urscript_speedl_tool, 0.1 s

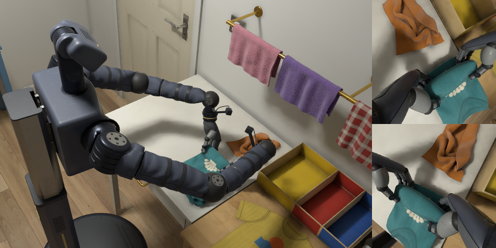R 221 1216 1009, -84 52 -15, 38 77 51, 21, tips 16 32 123, 21 66 125, 4 70 125, -12 66 122, -28 68 109. L 153 1217 1107, -41 52 -75, -61 -77 -19, 21, tips 16 -32 124, 21 -69 125, 4 -68 125, -13 -65 121, -27 -66 109. Base. Camera 2095, 4 69 72, 100 -6 0

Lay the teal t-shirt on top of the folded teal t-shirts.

speedl(in_tool([0.013, 0.034, -0.041, -0.06, 0.00, -0.06]), a=5) # right
rq_move(194) # right
set_thumb([0.000, 0.000, 0.000]) # right
set_index([0.000, 0.000, 0.000]) # right
set_middle([0.000, 0.000, 0.000]) # right
set_ring([0.000, -0.013, 0.002]) # right
set_little([0.000, 0.000, 0.000]) # right
speedl(in_tool([0.009, -0.035, -0.043, 0.08, 0.02, 0.01]), a=5) # left
rq_move(204) # left
set_thumb([0.000, 0.000, 0.000]) # left
set_index([0.000, 0.014, 0.001]) # left
set_middle([0.000, 0.000, 0.000]) # left
set_ring([0.000, 0.010, 0.000]) # left
set_little([0.000, 0.000, 0.000]) # left
set_base([0.000, 0.000, 0.00])
